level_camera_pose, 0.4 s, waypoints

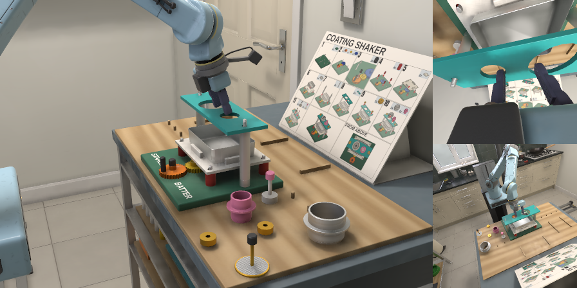R 13 332 1017, 28 95 12, -40 0 92, 46. Camera 1367, -1 38 93, 100 2 0
R503583504528595512460500592046

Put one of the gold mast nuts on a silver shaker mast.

R509576493516597519425500566046
